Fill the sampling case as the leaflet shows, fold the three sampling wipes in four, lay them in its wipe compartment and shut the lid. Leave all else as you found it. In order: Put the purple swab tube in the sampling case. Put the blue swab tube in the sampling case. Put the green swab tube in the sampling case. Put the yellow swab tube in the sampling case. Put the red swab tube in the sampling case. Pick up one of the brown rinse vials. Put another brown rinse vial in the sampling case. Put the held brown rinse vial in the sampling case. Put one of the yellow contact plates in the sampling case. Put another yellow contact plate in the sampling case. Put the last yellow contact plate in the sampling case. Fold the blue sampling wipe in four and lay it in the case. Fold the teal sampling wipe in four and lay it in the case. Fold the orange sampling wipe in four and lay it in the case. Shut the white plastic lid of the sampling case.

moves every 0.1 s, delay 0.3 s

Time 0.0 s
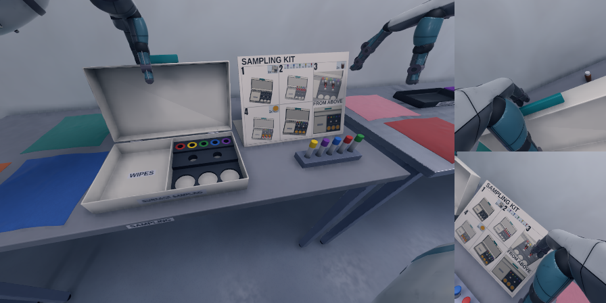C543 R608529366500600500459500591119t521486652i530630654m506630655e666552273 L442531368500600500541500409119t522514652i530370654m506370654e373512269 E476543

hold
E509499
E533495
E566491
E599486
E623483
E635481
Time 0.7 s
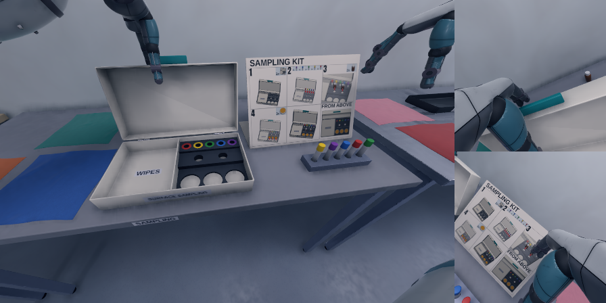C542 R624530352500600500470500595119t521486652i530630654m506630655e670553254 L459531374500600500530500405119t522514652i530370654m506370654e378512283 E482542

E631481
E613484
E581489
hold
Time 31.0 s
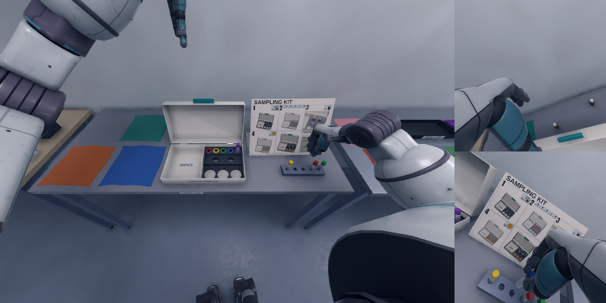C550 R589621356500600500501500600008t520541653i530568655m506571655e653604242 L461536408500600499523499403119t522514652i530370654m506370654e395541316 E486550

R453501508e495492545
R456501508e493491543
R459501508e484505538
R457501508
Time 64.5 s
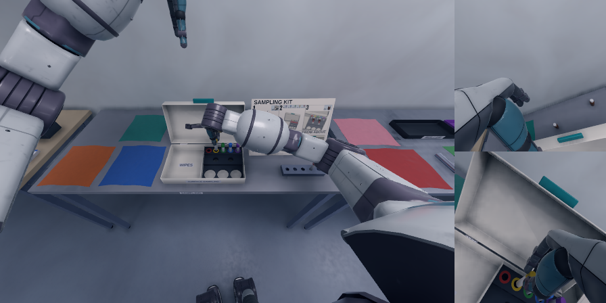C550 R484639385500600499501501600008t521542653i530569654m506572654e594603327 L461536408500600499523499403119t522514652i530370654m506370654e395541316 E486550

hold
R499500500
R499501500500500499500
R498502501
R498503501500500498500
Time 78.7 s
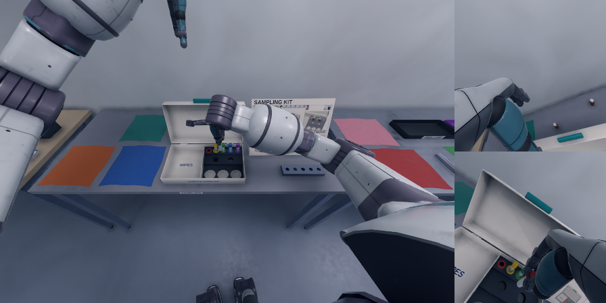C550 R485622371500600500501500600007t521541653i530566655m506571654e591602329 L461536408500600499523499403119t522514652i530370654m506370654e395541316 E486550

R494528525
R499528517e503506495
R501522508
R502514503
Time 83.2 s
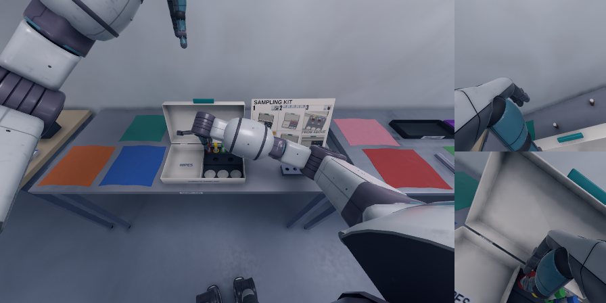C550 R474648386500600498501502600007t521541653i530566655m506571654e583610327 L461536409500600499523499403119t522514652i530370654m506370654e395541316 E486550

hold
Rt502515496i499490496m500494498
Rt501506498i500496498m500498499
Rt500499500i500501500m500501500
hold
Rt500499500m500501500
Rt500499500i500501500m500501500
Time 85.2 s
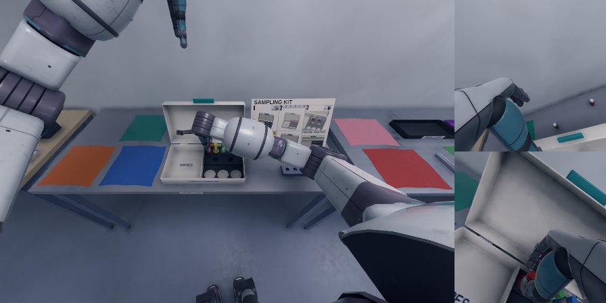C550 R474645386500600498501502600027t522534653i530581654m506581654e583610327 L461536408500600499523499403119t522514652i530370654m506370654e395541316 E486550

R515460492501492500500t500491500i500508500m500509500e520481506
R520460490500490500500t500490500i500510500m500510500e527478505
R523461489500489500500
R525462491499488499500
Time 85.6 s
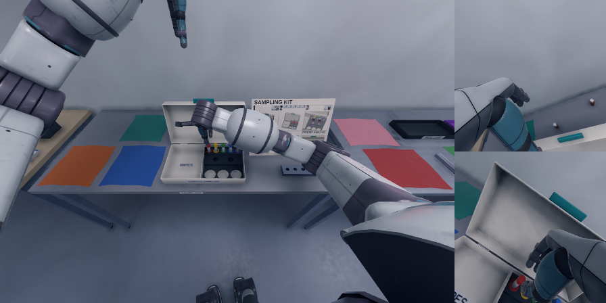C550 R477630384500600500495500600035t521530653i530586654m506586654e587604329 L461536408500600499523499403119t522514652i530370654m506370654e395541316 E486550

R527463494498487499500
R529464498498486499500
R532467502497486499500
R534469506497486499500e534473494
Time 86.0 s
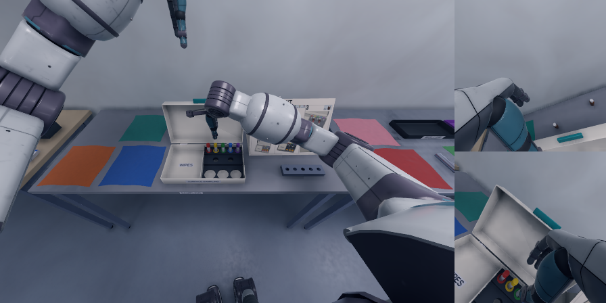C550 R487613380501600500477500597050t521523653i530593654m506593655e600595329 L461536408500600499523499403119t522514652i530370654m506370654e395541316 E486550

R536471509496485498500
R537472511496485498500
R537473512496485498500
R537473512496485498500
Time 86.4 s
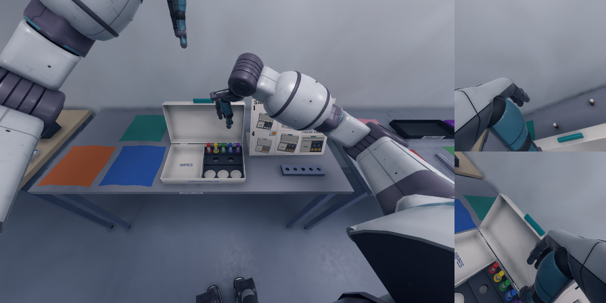C550 R502599381504600497456504590050t521523653i530593654m506593655e614584327 L461536408500600499523499403119t522514652i530370654m506370654e395541316 E486550

R536473512496485498500
R537472512496485498500
R536474512496485498500
R532476511496487498500
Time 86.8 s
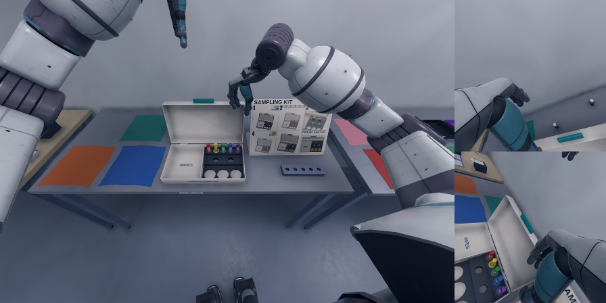C550 R518587386508599494437510577050t521523653i530593654m506593655e625575323 L461536408500600499523499403119t522514652i530370654m506370654e395541316 E486550

R527480509497489498500
R518486506498493498500
R511492503498496498500
R505497502499498499500
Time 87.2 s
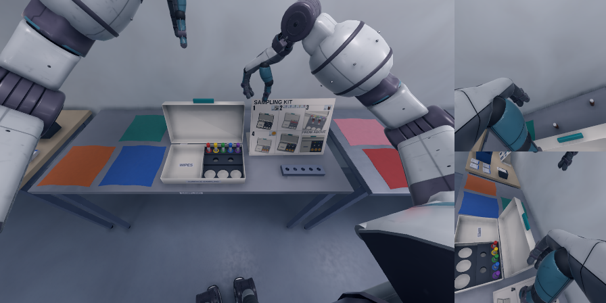C550 R532577390512599491423515562050t521523653i530593654m506593655e629568321 L461536408500600499523499403119t522514652i530370654m506370654e395541316 E486550

hold
R500500500
hold
B501500499
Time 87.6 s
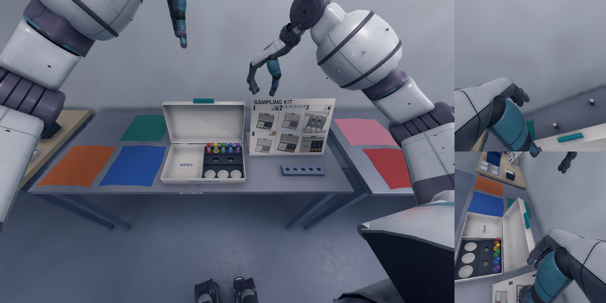C550 R536575391514599490421517559050t521523653i530593654m506593655e629567322 L461536408500600499523499403119t522514652i530370654m506370654e395541316 E486550

B508500493
B522500482
B537501470
B548501461
B556500455
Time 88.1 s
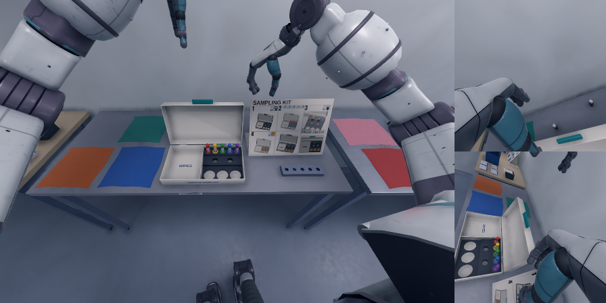C550 R536574391514599491421517559050t521523653i530593654m506593655e629567324 L461535409500600500523500403119t522514652i530370654m506370654e395541318 E486550

B558499453
B555499455
B546500462
B534500471
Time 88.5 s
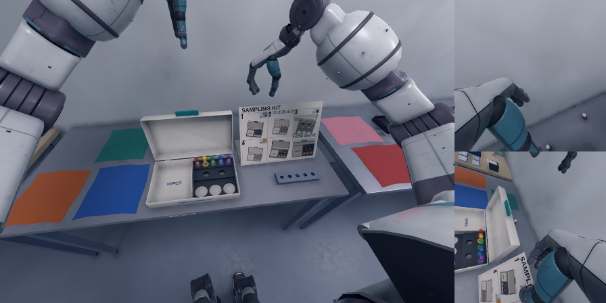C550 R536575390514598490421517559050t521523653i530593654m506593655e630567321 L461536408500600499523499403119t522514652i530370654m506370654e395541315 E486550

B520500483
hold
hold
hold
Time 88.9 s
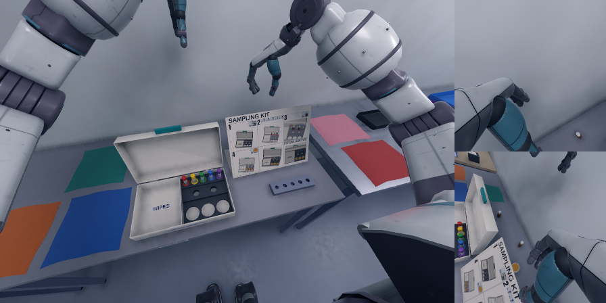C550 R536575391514599490421517559050t521523653i530593654m506593655e629567320 L461537408500600498523499403119t522514652i530370654m506370654e395541315 E486550

hold
hold
hold
hold
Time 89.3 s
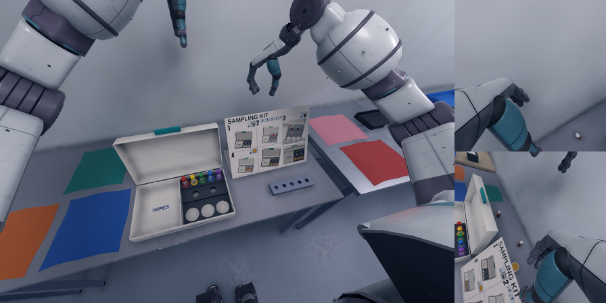C550 R536574391514599491421517559050t521523653i530593654m506593655e629567323 L461535408500600500523500403119t522514652i530370654m506370654e395541317 E486550

hold
hold
hold
hold
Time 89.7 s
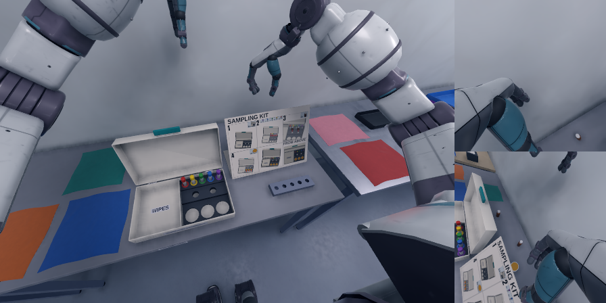C550 R536575391514599490421517559050t521523653i530593654m506593655e629567321 L461536408500600499523499403119t522514652i530370654m506370654e395541316 E486550

L500503501499501501500
L500505500498503502500
L500507498497506502500e497498498
L499510497496508503500e495496497
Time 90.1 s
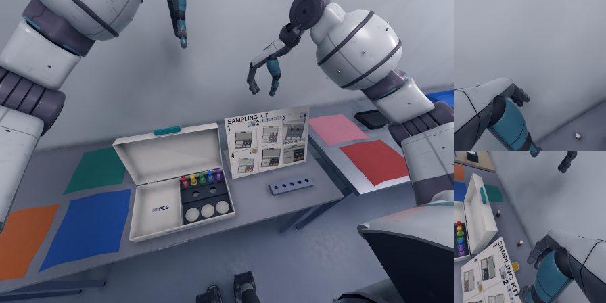C550 R536575391514599490421517559050t521523653i530593654m506593655e629567322 L461536408499600499522499403119t522514652i530370654m506370654e395541316 E486550

L498513495494511504500e494495497
L497518494493513505500e493496497
L496521495492515506500e492495496
L495522494491518506500e491494495
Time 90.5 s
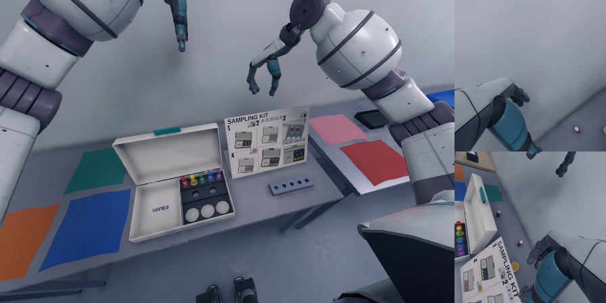C550 R536575391514599490421517559050t521523653i530593654m506593655e629567322 L461541407494600493511493401119t522514652i530370654m506370654e393540316 E486550

L493524492490520505500e490494494
L490526491489521504500e488493493
L488527489489522504500e488492492
L486528489489523503500e487493492
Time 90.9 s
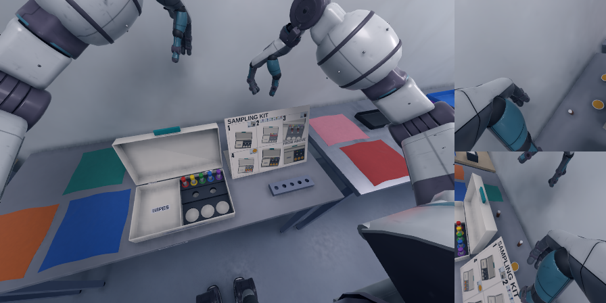C550 R536575391514599490421517559050t521523653i530593654m506593655e629567321 L458550403481597483485480403119t522514652i530370654m506370654e389537313 E486550

L485527489489523501500e487492491
L482530489488524499500e486493490
L480527489489524498500e486492489
L479527488490523496500e485492489
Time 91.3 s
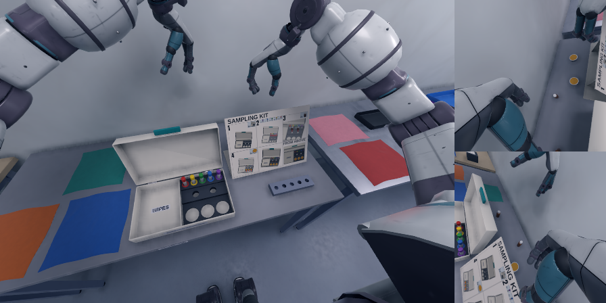C550 R536575391514599490421517559050t521523653i530593654m506593655e629567322 L452563398468592476455463418119t522514652i530370654m506370654e384534310 E486550

L477526488491523494500e484492488
L476525489492522493500e485493488
L476523491494521491500e486492487
L476522491496519490500e485493487
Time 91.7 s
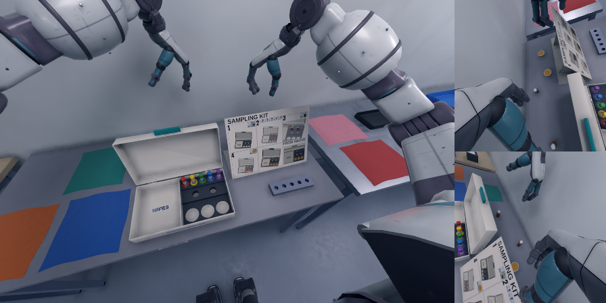C550 R536575391514599490421517559050t521523653i530593654m506593655e629567322 L442575393463590475428456446119t522514652i530370654m506370654e377530305 E486550

L476520492497517489500e485493487
L476520493498515489500e487494488
L476517495500514489500e487494487
L477514496502512489500e488494487
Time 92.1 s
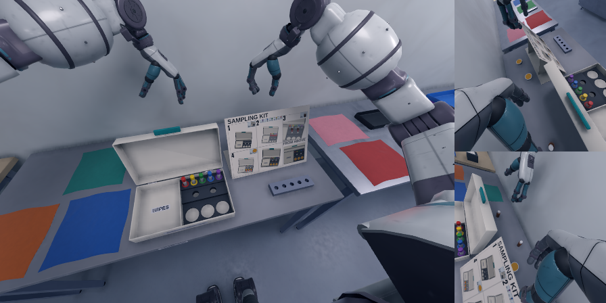C550 R536575391514599490421517559050t521523653i530593654m506593655e629567322 L432584389469593479411464473119t522514652i530370654m506370654e371527299 E486550

L478515496503510489500e489495489
L479511498504508490500e489495488
L480510498504507491500e491497490
L481510499504506492500e492498491
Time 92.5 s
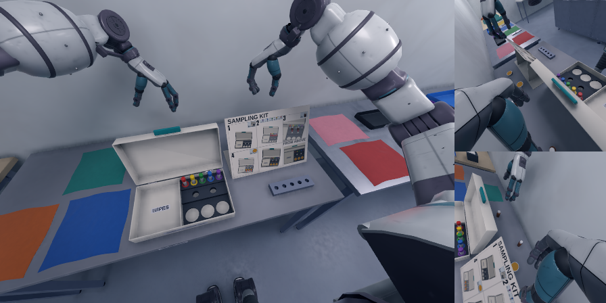C550 R536575391514599490421517559050t521523653i530593654m506593655e629567322 L423591388482597486402480491119t522514652i530370654m506370654e366524294 E486550

L483507501505505493500e493496492
L486507500504503494500e494497493
L488505500504502495500e494498494
L490502501504502496500e496498495
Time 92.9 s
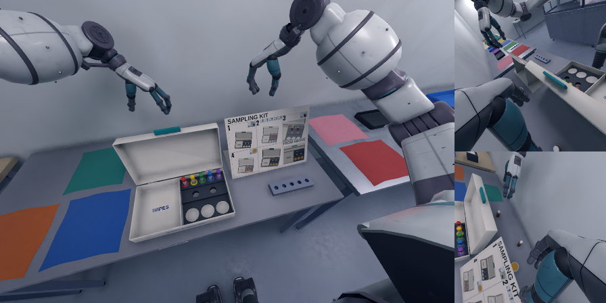C550 R536575391514599490421517559050t521523653i530593654m506593655e629567322 L415595388493600494400493499119t522514652i530370654m506370654e362523290 E486550

L493503500502502497500e498499497
L496501500
hold
hold
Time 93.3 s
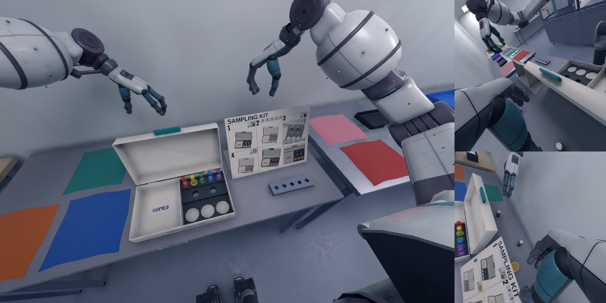C550 R536575391514599490421517559050t521523653i530593654m506593655e629567322 L411597388500600500400500502119t522514652i530370654m506370654e360522288 E486550

hold
hold
hold
R499500500 L500500500501500500500
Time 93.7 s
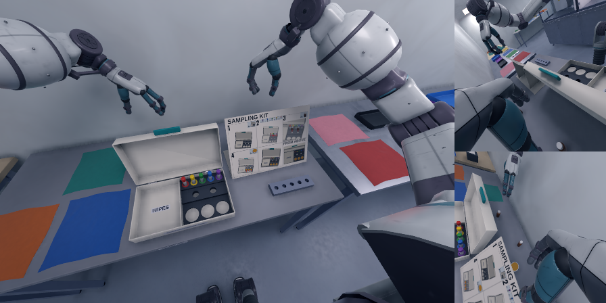C550 R536575391514599490421517559050t521523653i530593654m506593655e629567322 L410597388500600499400500503119t522514652i530370654m506370654e360522287 E486550

R496501500500499500500
R491502501499498501500e496498504
R485504501498497502500e494496507
R479505501497495502500e491495509
R474508501497494502500e488494511
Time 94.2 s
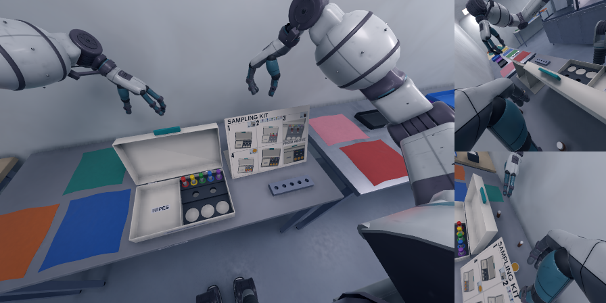C550 R534575391514599490420517558050t521523653i530593654m506593655e628567323 L411597388500600500400500503119t522514652i530370654m506370654e360522287 E486550

R470507501497494503500e487492512
R466510500496493503500e484491514
R463510500496493503500e482489516
R460509500496493503500e480486516
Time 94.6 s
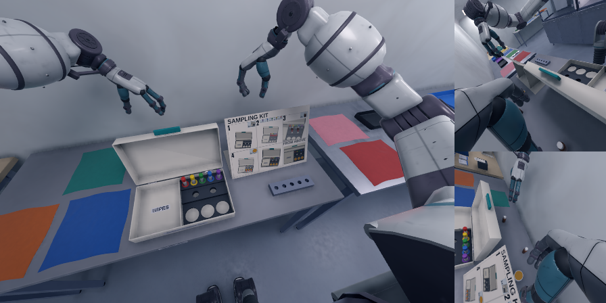C550 R523578391511598486415517550050t521523653i530593654m506593655e623564327 L411597388500600500400500503119t522514652i530370654m506370654e360522287 E486550

R459511499496492503500e479484517
R457510499496493503500e477480517
R458512500496494503500e476479517
R460511501496494502500e475475516
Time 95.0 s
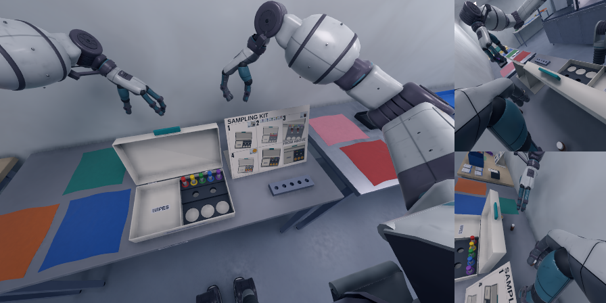C550 R505582391510598481409517538050t521523653i530593654m506593655e614558335 L411597388500600500400500503119t522514652i530370654m506370654e360522287 E486550

R463512502496495501500e474473515
R465511505498496501500e474471513
R469510507499498501500e475469511
R474509509499499500500e476468510
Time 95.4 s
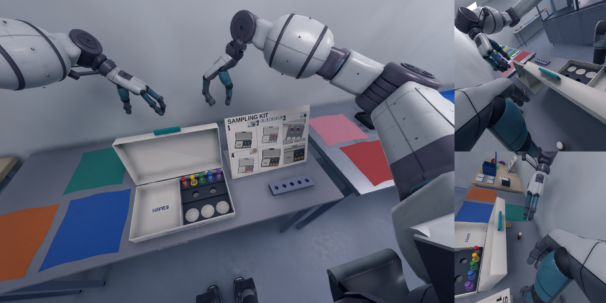C550 R488587391510596475406517529050t521523653i530593654m506593655e603547342 L411597388500600500400500503119t522514652i530370654m506370654e360522287 E486550

R478508513501500500500e476466508
R483507517502501499500e476465506
R488502520503503499500e477464503
R492502522504503498500e479466501
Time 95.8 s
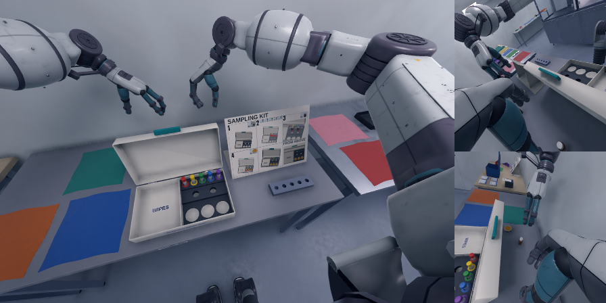C550 R475592395511596474405518526050t521523653i530593654m506593655e591533347 L411597388500600500400500503119t522514652i530370654m506370654e360523287 E486550

R496499524505504498500e480466500
R500497526506504498500e482468498
R503493527506504499500e485469496
R505491526506504499500e485471496
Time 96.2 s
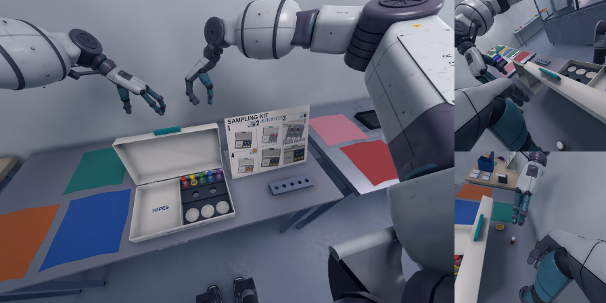C550 R471593405513597478407520531050t521523653i530593654m506593655e581518348 L411597388500600500400500503119t522514652i530370654m506370654e360522287 E486550

R506492525506504498500e486475496
R506489523507504498500e488477496
R507488521506503499500e491479495
R506490516505502499500e492484496
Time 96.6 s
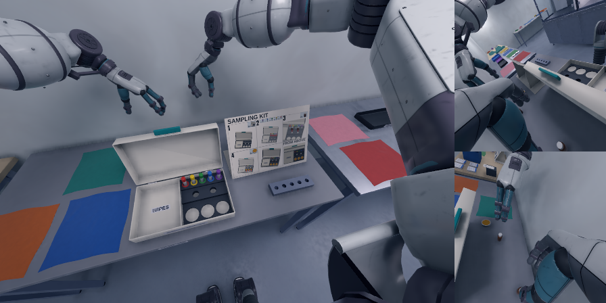C550 R473590417514598485409519538050t521523653i530593654m506593655e574506347 L411597388500600500400500503119t522514652i530370654m506370654e359522287 E486550

R505493512504502499500e494489497
R503494508503502499500e496492498
R502497504e498496499
Re499499500
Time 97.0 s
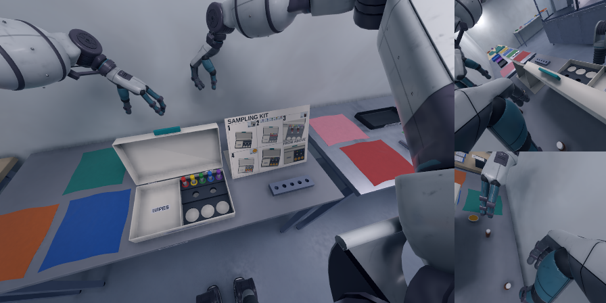C550 R476585425515598491411517543050t521523653i530593654m506593655e571499345 L411597388500600500400500503119t522514652i530370654m506370654e360522287 E486550

hold
hold
hold
R500503500t500497500i500502500m500502500 L500502500t500497501i500503501m500503500
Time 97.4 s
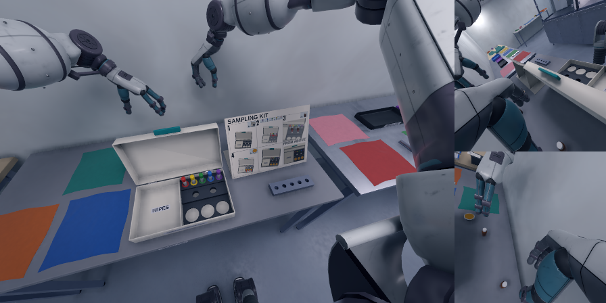C550 R476585426516598492412517544050t521523653i530593654m506593655e570498345 L411597388500600500400500503119t522514652i530370654m506370654e360522287 E486550

R499505500i500503500m500503500e503508502 L500504500t500494501i500506501m500507500
R499511500t500497500e506516505 L500507500t500491501i500509501m500510500
R500515500e508519505 L500510501t500489500i500510500m500511500
R501521500e507521506 L500515500t500489500i500510500m500511500
R500522501e504517504 L500515501t500489500i500510500m500511500
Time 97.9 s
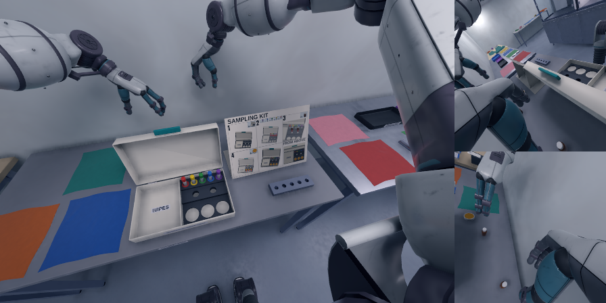C550 R476586426516598492412518544054t521521653i530595654m505595655e571502346 L411598388500600500400500503114t522509653i530375655m506374654e360523287 E486550

R500525500e500514504 L500518500t500489500i500511500m500511500
R499525499e499512503 L500520500t500489500i500511500m500511500
R500526499e498512503 L500522500t500489500i500511500m500511500
R499526500e498512503 L500521500t500490500i500510500m500510500
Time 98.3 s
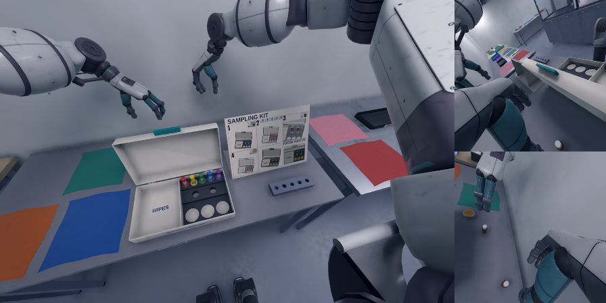C550 R476595425516598492412518544056t521520653i530596654m505596655e573509348 L411604388500600500400500503087t522496653i530388655m506388654e360526288 E486550

R500525500e498512503 L501520500t500492500i500505500m500503500
R500527500e498513504 L501522500t500502500i500501500
R500524501e498512503 L500520501500500500500t500501500i500502500m500502500
R500526499e498513503 L500521500t500501500i500501500m500501500e501515502
